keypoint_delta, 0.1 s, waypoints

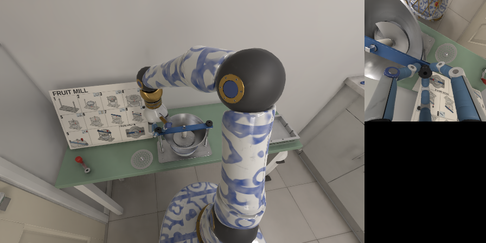R -101 544 411, 0 100 -2, -99 0 -11, 23, tips 0 -19 146, 17 9 146, -17 11 146. Base. Head -11 50. Camera 1548, 0 77 64, 100 0 0

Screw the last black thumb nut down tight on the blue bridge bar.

R500499501479499475523500524t500521488i474487483m526481482 B501499500
